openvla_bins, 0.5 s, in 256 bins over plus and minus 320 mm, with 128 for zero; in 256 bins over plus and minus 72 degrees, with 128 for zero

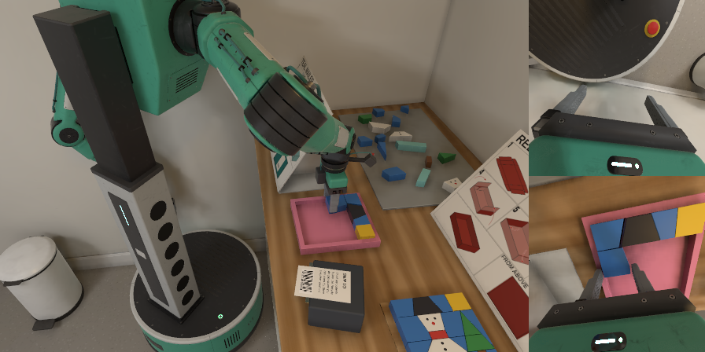R 187 68 995, 4 77 63, 9 63 -77, 54. L -465 174 1597, 5 78 63, -99 11 -6, 110. Base. Camera 1593, -5 -77 -63

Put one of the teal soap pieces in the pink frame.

129 122 123 128 130 129 124 128 128 128 128 128 128 255 128 128 128
